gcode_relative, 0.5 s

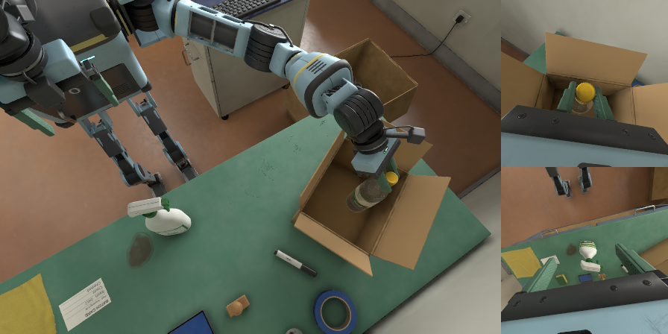R 365 32 427, 0 0 -100, 0 100 0, 110. L 748 542 240, 66 25 -70, 36 -93 1, 31. Camera 750 163 821, -32 18 -93, 51 86 -1

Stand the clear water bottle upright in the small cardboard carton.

T2 G91 G1 X-0.4 Y-0.3 Z-31.7 A0.0 B0.0 C0.0 S0.3
